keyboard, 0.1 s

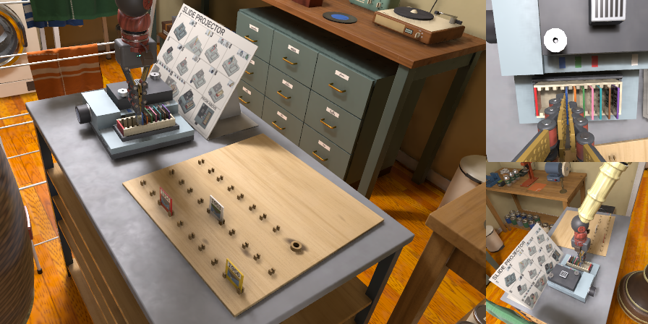R -225 552 997, -1 100 1, 84 0 54, 2. Base. Camera 671, 6 58 81, 100 -10 0

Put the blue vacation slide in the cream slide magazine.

> f1 x2
